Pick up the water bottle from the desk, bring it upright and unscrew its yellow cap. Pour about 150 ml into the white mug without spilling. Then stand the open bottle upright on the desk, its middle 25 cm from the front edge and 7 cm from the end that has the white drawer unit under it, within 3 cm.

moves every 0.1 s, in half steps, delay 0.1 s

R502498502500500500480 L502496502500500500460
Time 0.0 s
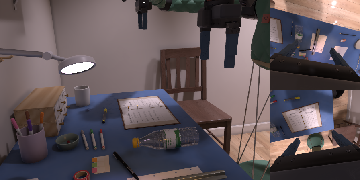C517 R508510537500600500484500599110e554471654 L548528388500600500516500401110e661490333

R503502490 L502496502500508500460
R505512472500500498500 L502496502500520500460
R505522452500500496500 L502498502500532500479
R505530436501500494500 L502498502500546500500
R508538422501500494500e460520421 L502496502500560500500
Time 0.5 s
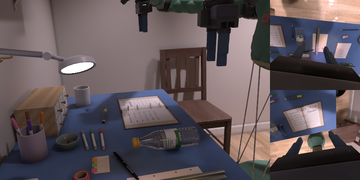C517 R509514529502600501484500599090e551473649 L548528388500600500497500400061e661490333

R509542414501500494500e461516413 L502496502500566500500
R510542409501500492500 L504496502500568500500
R510542409501500492500 L504496502500570500500e490500501
R508544408501500492500 L502494504500570502500
R508544408499500494500 L502494504500570502500
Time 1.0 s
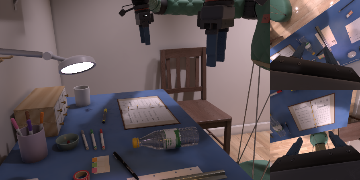C517 R510527504510599502484499599090e541477627 L548528388500600500437501422061e661490333

R510544407499500494500e475532397 L502496502500570500500
R510544409501500492500e480528399 L502496502498570500500
R510544407501500492500e483532392 L502496504498570500500
R508542408501500494500e489538396 L504498504500568500500
R508542406501500494500e493534393 L502494502500570500500
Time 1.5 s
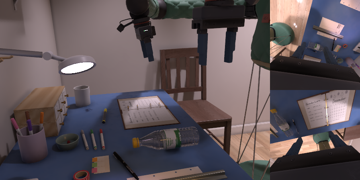C517 R512541474518598504484499599090e534486596 L548528388500600500401500485061e660490333

R508542408499500494500e497532391 L502494502500570500500
R509544410499500494500 L502496504500570500500
R510544407501500492500 L502494504500572500500
R508542406501500492500 L502496504500572500500e492500501
R508542408501500494500 L502498502500570500500
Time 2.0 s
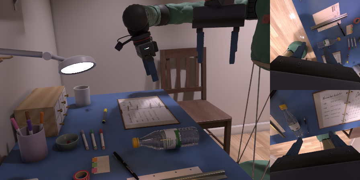C517 R514554448526596505484500599090e535495568 L548528388500600500414500551061e660490333

R507542410501500494500 L504496502500564500500
R510544409501500494500 L504496504500560500500
R507538416498500496500e536534383 L502496504500550502500
R508534428498500496500e538526391 L502496504500538502500
R506526444500500496500 L502496502500522500500
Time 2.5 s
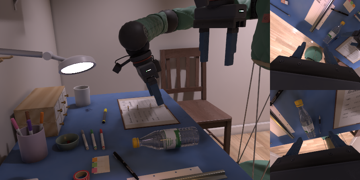C517 R515566424533594505484500599090e542502540 L548528388500600500450500587061e660491333

R504516460 L502496502500508500500
R502508480498500500500 L502496504
R503500494
hold
hold
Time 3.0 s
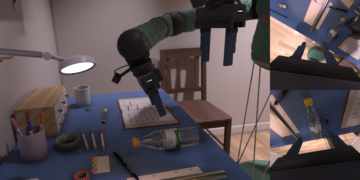C517 R516569418534594505484500599090e545504533 L548528388500600500453500589061e660491333

hold
hold
L502496502
R504494504 L502492504
hold
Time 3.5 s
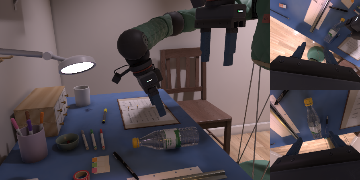C517 R516569418534594505484500599090e545504533 L548528388500600500453500588061e660491333

hold
R502496504 L504496504
hold
R504500502
R508512503
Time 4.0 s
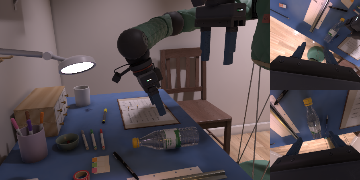C517 R516569418534594505484500599090e545504533 L548528388500600500453500588061e660491333

R514528503
R519544506
R523556506e512532479
R525566507e514538479
R528572505500500500500
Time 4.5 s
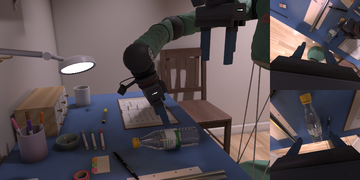C517 R521582419534594505484500599090e546511534 L548528388500600500453500588061e660491333

R528570505
R528562505
R521550506
R517538506
R512522503
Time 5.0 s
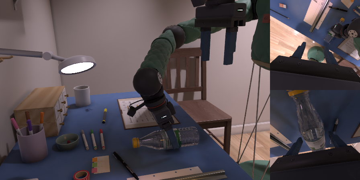C517 R526599419534594505484500599090e548521535 L548528388500600500453500588061e660491333

R508512503500500500460
R504504502500500500460e512504479
R502500502500500500460
R502496502500500500460
R504496502500500500460
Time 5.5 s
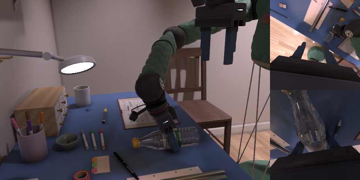C517 R527601419534594506484500599062e548522535 L548528388500600500453500588061e660491333

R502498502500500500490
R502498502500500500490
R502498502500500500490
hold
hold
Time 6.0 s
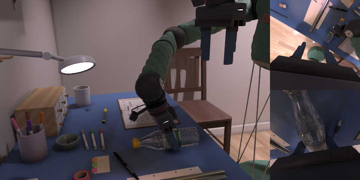C517 R527601419534594506484500599059e548522535 L548528388500600500453500588061e660491333

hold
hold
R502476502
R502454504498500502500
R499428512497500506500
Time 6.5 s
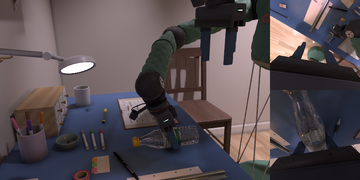C517 R527599419534594506484500599058e548521535 L548528388500600500453500588061e660491333

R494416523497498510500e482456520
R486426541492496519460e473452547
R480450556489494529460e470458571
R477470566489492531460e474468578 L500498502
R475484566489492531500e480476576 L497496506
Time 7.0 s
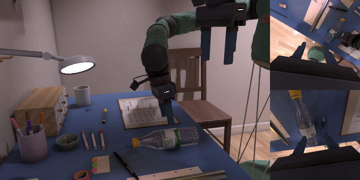C517 R523582431513599499479504598060e538506556 L548528388500600500453500588061e660491333

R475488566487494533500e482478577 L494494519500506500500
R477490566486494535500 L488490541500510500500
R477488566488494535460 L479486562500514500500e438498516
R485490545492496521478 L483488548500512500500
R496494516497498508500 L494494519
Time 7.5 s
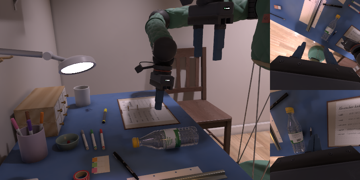C517 R517580447485598489473507596000e535500575 L544526398500600500461500592061e653490334

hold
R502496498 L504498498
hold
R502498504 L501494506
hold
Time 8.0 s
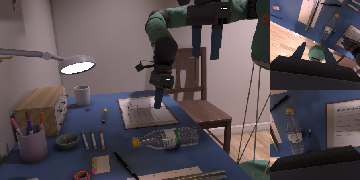C517 R517579447484598488472507596000e534499578 L544526398500600500462500592061e652490335

hold
hold
R502496500500500500540
R501492490503502494540
R500488478503502488540 L502496504
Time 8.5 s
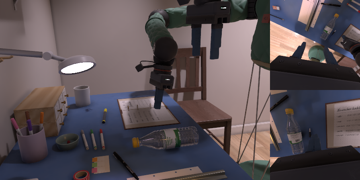C517 R517580447485598489472507596010e534499577 L544526398500600500462500592061e652490335

R502484466506504483540
R500482458508506477540 L502496502
R501478450511506473529
R500476446511506471500
R500472442509506469500e525514392
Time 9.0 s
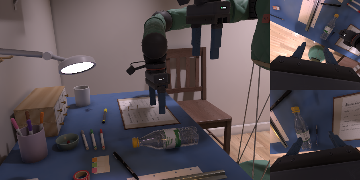C517 R516575433508600498479504598090e537502558 L544526398500600500462500592061e652490335

R500474444511506471500 L502496504
R499474450509506475500
R500480460506504479500
R501484472506504485500
R502486480505502490500
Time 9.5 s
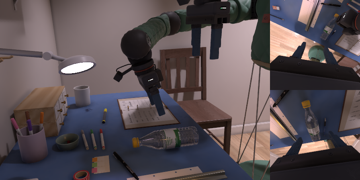C517 R515569420531595504484501599090e544504537 L544526398500600500462500592061e651490335

R501492490503502494500
hold
hold
R502496504
R504498502
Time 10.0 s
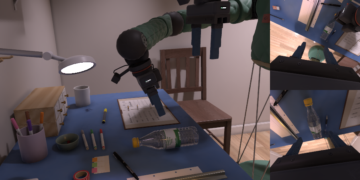C517 R515569419534594505485500599090e545504533 L544526398500600500462500592061e651490335

R508512503
R514528503
R519544506e512528483
R523556506
R528564505
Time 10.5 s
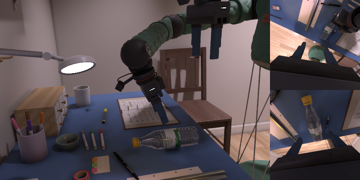C517 R519578419534594505485500599090e545509534 L544526398500600500462500592061e651490335

R532574505498500502500
R530572505
R525562507e516538482
R522550504
R516536504
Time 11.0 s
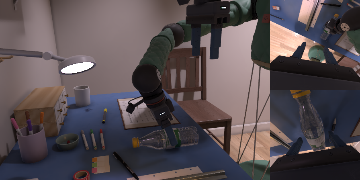C517 R526597420533594505485500599090e547519536 L544526398500600500462500592061e651490335

R512524503
R508510505500500500460
R504504504500500500460
R502500502500500500460
R502498502500500500460
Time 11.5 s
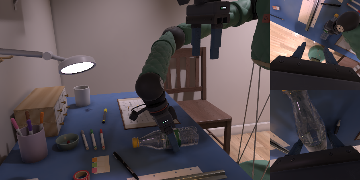C517 R527602420534594505485500599061e548522536 L544526399500600500462500592061e651490335

R504496502500500500460
R502496502500500500490
R502496502500500500490
R502496502500500500490
hold
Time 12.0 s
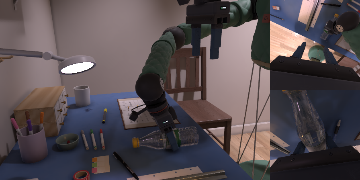C517 R527602420534594505485500599058e548522536 L544526398500600500462500592061e651490335

hold
hold
hold
hold
R502476502
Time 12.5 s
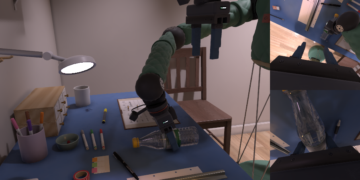C517 R527602420534594505485500599058e548522536 L544526398500600500462500592061e651490335

R502452504500500502500
R499430510497498506500e489466505
R494418521495498510500e482458522
R486424541492496519500e473454547
R480442558489494529500e469456565
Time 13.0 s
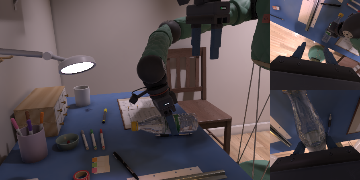C517 R525586425524597502483502599058e542511546 L544526398500600500462500592061e651490335

R477464564489494531500e474464574
R475478566488492533500e480476576 L500496504
R475488566488492533500e484480577 L494496519500506500500
R477488566487494533500e486478575 L486492541500510500500
R475484566487494533500e490478577 L477486564500516500500
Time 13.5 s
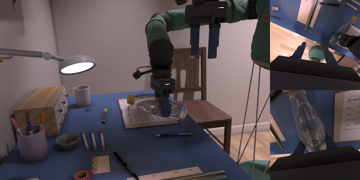C517 R519581442493599491475507597058e535501571 L542525403500600500465500594061e647490336

R477486566489492531500e493482570 L472484579500520500500
R477484566488492533500e495482568 L466484593500522500500
R479486566488494533500e499490570 L463484599500524500500
R477482566488494533500e502496575 L461482603500526500500
R477484566488494533500e504500573 L461484602500526502500
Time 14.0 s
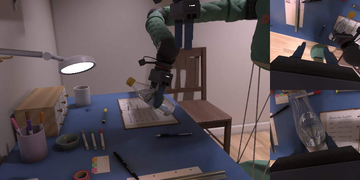C517 R512578460463591479466508594058e534495594 L532522427501600500486500599061e625489345

R479486564486492535500e507502571 L463488605500526502500
R481484564486492535500e510510575 L463492603500526500500
R479482564488494533500e513514572 L461492601500526500500
R481484564488494533500e516522576 L461496602500526500500
R481482564487492533500e520528575 L461498602500526500500
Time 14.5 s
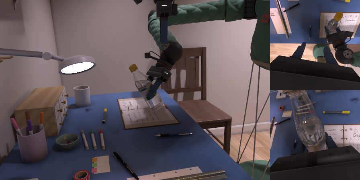C517 R505575477438571466457506590058e538497617 L521520456501600500512500599061e601488361

R481482566487492533500e524530577 L461500602500526502500
R481482564488494533500e526534575 L463502601500526502500
R483482563488494533500e530542574 L463504601500526500500
R486482557489494531500e530536563 L461504602502526500500
R487486549489494525500e528534555 L461508603502524502500
